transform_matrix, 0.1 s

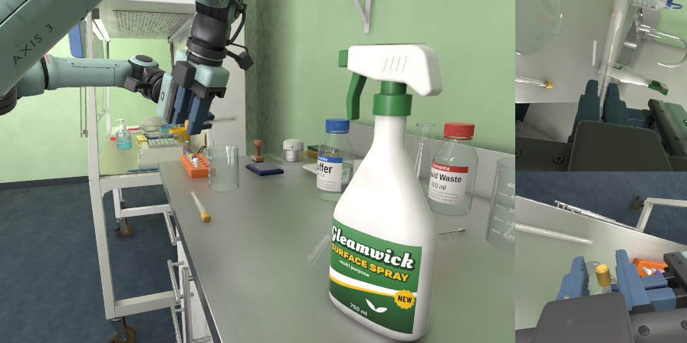R 473 -129 161, 9 41 -91, 22 88 42, 32. L 520 -134 161, -22 -88 -42, -10 -41 91, 9. Camera -85 -548 240, 87 43 -25, 44 -90 -1
right matrix: -0.971 0.222 0.093 0.473 0.240 0.882 0.406 -0.129 0.008 0.417 -0.909 0.161; gripper: 0.032
left matrix: 0.971 -0.096 -0.219 0.520 -0.240 -0.406 -0.882 -0.134 -0.004 0.909 -0.417 0.161; gripper: 0.009

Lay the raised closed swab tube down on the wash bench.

right matrix: -0.971 0.222 0.093 0.477 0.241 0.882 0.406 -0.131 0.008 0.416 -0.909 0.162
left matrix: 0.971 -0.097 -0.220 0.520 -0.240 -0.405 -0.882 -0.134 -0.004 0.909 -0.417 0.161; gripper: 0.000
